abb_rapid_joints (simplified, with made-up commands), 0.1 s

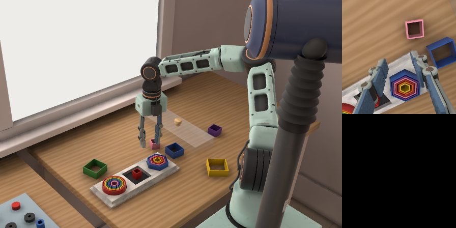R joints -126 -63 -110 94 -61 71 47, 544 -95 74, -3 1 -100, -28 -96 0, 46. Torso joints 387. Base. Camera -376 784 970, 58 -62 -52, -70 -71 7
MoveAbsJ [-126.1,-62.8,-109.6,94.5,-61.5,71.5,47.2], v10, fine, tool0;
g_MoveTo 45.6;
Set_torso [386.5];
Set_base [0.0,0.0,0.0];

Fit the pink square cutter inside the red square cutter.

MoveAbsJ [-125.7,-63.8,-111.1,89.3,-61.6,71.8,46.8], v300, fine, tool0;
